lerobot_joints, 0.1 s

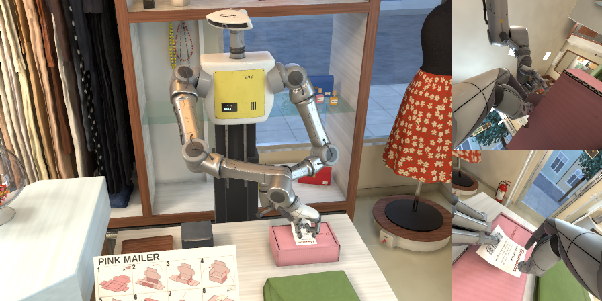R joints 61 8 -66 69 72 -53 -22, 622 187 110, 0 0 -100, 7 100 0, 18, tips 15 26 135, 16 75 136, 7 47 80, -11 44 71. L joints 10 26 -61 107 98 88 -103, 540 182 99, 78 50 -38, -46 3 -89, 0, tips 17 -44 133, 18 -55 135, 7 -48 68, -11 -46 60. Torso joints 869. Base. Camera 1902 -200 1118, -89 7 -45, 9 100 -3
{"right_j1.pos": 61.4, "right_j2.pos": 7.6, "right_j3.pos": -65.8, "right_j4.pos": 69.2, "right_j5.pos": 71.8, "right_j6.pos": -52.6, "right_j7.pos": -22.0, "right_grip.pos": 18, "right_thumb_x.pos": 14.5, "right_thumb_y.pos": 26.2, "right_thumb_z.pos": 134.7, "right_index_x.pos": 16.0, "right_index_y.pos": 75.1, "right_index_z.pos": 135.8, "right_middle_x.pos": 6.7, "right_middle_y.pos": 46.8, "right_middle_z.pos": 80.1, "right_ring_x.pos": -10.6, "right_ring_y.pos": 43.9, "right_ring_z.pos": 71.4, "left_j1.pos": 10.1, "left_j2.pos": 26.1, "left_j3.pos": -60.9, "left_j4.pos": 107.0, "left_j5.pos": 97.6, "left_j6.pos": 87.8, "left_j7.pos": -102.6, "left_grip.pos": 0, "left_thumb_x.pos": 17.5, "left_thumb_y.pos": -43.7, "left_thumb_z.pos": 133.3, "left_index_x.pos": 18.2, "left_index_y.pos": -54.8, "left_index_z.pos": 135.0, "left_middle_x.pos": 7.1, "left_middle_y.pos": -48.3, "left_middle_z.pos": 68.1, "left_ring_x.pos": -10.7, "left_ring_y.pos": -46.2, "left_ring_z.pos": 60.0, "t1.pos": 868.7, "forward.pos": 0.0, "left.pos": 0.0, "turn_left.pos": 0.0}

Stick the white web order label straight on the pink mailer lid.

{"right_j1.pos": 60.3, "right_j2.pos": 6.8, "right_j3.pos": -66.3, "right_j4.pos": 67.6, "right_j5.pos": 71.3, "right_j6.pos": -51.2, "right_j7.pos": -23.2, "right_grip.pos": 18, "right_thumb_x.pos": 14.7, "right_thumb_y.pos": 25.8, "right_thumb_z.pos": 134.2, "right_index_x.pos": 15.6, "right_index_y.pos": 75.4, "right_index_z.pos": 135.1, "right_middle_x.pos": 6.5, "right_middle_y.pos": 46.9, "right_middle_z.pos": 80.8, "right_ring_x.pos": -10.6, "right_ring_y.pos": 44.0, "right_ring_z.pos": 71.5, "left_j1.pos": 10.1, "left_j2.pos": 26.2, "left_j3.pos": -60.9, "left_j4.pos": 106.9, "left_j5.pos": 97.6, "left_j6.pos": 87.7, "left_j7.pos": -102.6, "left_grip.pos": 0, "left_thumb_x.pos": 20.5, "left_thumb_y.pos": -57.7, "left_thumb_z.pos": 128.3, "left_index_x.pos": 20.7, "left_index_y.pos": -40.3, "left_index_z.pos": 128.9, "left_middle_x.pos": 7.1, "left_middle_y.pos": -48.3, "left_middle_z.pos": 68.0, "left_ring_x.pos": -10.6, "left_ring_y.pos": -45.4, "left_ring_z.pos": 60.7, "t1.pos": 868.8, "forward.pos": 0.0, "left.pos": 0.0, "turn_left.pos": 0.0}
